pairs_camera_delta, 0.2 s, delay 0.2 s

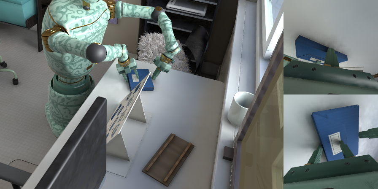R -58 -99 1701, 30 67 68, 94 -34 -8, 57. L 73 -103 1723, -51 79 35, 49 60 -64, 0. Base. Camera 1065, 9 -75 -65

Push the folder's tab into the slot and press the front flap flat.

R: position x=+0 y=+1 z=+0 rotation rx=+0.0 ry=+0.1 rz=-0.1 grip=-2 | L: position x=+1 y=+0 z=+0 rotation rx=-0.1 ry=-0.3 rz=+0.5 | base forward=+0 left=+0 turn_left=+0.0
